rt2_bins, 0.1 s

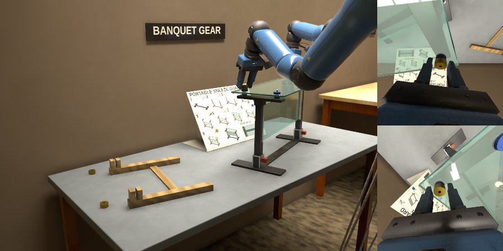R 572 -647 343, 8 12 -99, -84 54 0, 36. L 595 -173 344, 34 -22 -91, 54 84 0, 37. Base. Camera 23 1076 532, 54 -80 -25, -83 -56 -2

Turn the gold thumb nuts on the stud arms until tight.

0 128 128 128 122 132 128 157 128 128 128 136 140 128 156 128 128 128
